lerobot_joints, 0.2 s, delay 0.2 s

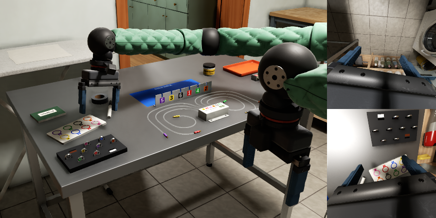R joints 78 55 -67 78 88 -86 92, 925 -480 91, 18 21 -96, 92 31 24, 110. L joints 94 38 -83 106 -85 98 -111, 745 95 168, 0 0 -100, 0 100 0, 110. Torso joints 524. Camera 1123 461 546, -37 -82 -44, -91 41 0
{"right_j1.pos": 77.7, "right_j2.pos": 54.9, "right_j3.pos": -67.4, "right_j4.pos": 78.3, "right_j5.pos": 87.6, "right_j6.pos": -86.2, "right_j7.pos": 91.7, "right_grip.pos": 100, "left_j1.pos": 93.9, "left_j2.pos": 37.7, "left_j3.pos": -83.0, "left_j4.pos": 105.7, "left_j5.pos": -84.9, "left_j6.pos": 98.0, "left_j7.pos": -111.3, "left_grip.pos": 100, "t1.pos": 524.1}

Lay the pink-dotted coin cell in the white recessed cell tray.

{"right_j1.pos": 84.8, "right_j2.pos": 50.1, "right_j3.pos": -75.3, "right_j4.pos": 75.2, "right_j5.pos": 86.6, "right_j6.pos": -89.8, "right_j7.pos": 90.6, "right_grip.pos": 100, "left_j1.pos": 93.9, "left_j2.pos": 37.6, "left_j3.pos": -83.0, "left_j4.pos": 105.8, "left_j5.pos": -84.9, "left_j6.pos": 98.0, "left_j7.pos": -111.3, "left_grip.pos": 100, "t1.pos": 523.9}
